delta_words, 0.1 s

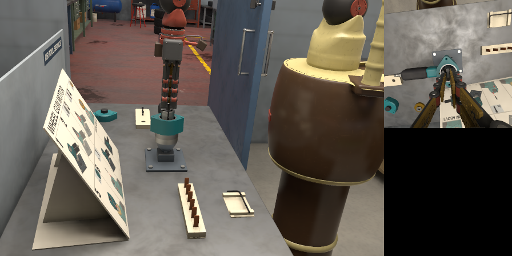R -41 333 987, -1 100 0, 8 0 -100, 10. Base. Camera 527, 3 39 92, 100 -8 0

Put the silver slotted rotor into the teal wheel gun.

R down 4 close 10 B500500500
